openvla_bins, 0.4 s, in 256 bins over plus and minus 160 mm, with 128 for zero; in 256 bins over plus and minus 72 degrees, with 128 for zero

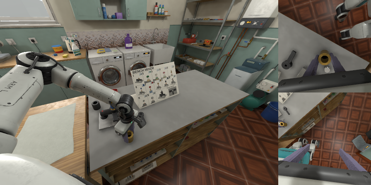R 391 103 69, 0 79 62, 92 23 -30, 128. L -57 249 531, -1 79 61, -48 53 -70, 48. Base. Head 22 38. Camera 554, 0 -79 -61

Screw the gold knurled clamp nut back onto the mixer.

128 128 128 128 128 128 255 120 92 115 128 124 125 74 128 128 128 128 128
